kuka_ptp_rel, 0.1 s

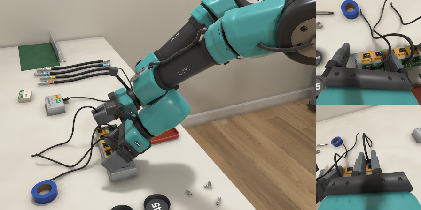R joints 2 64 72 133 24 15, 867 -72 79, 84 41 -34, 44 -90 0, 16. L joints -15 63 74 82 -34 98, 804 53 55, 74 17 -65, 17 -98 -6, 89. Camera 638 653 551, 7 -86 -50, -100 -9 1

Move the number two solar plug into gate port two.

R: GRIP(0.0)
L: GRIP(89.9)
